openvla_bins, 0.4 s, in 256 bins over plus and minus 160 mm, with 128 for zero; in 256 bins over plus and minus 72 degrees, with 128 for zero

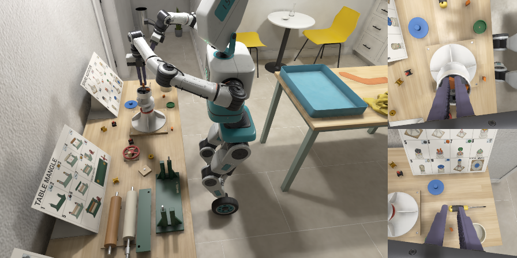R -277 -455 1451, -44 62 65, 9 -69 72, 21. L -285 -262 1317, -1 72 69, 99 -8 9, 11. Base. Camera 1791, 1 -72 -69

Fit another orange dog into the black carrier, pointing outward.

128 128 128 128 128 128 42 128 137 137 128 128 128 0 128 128 128
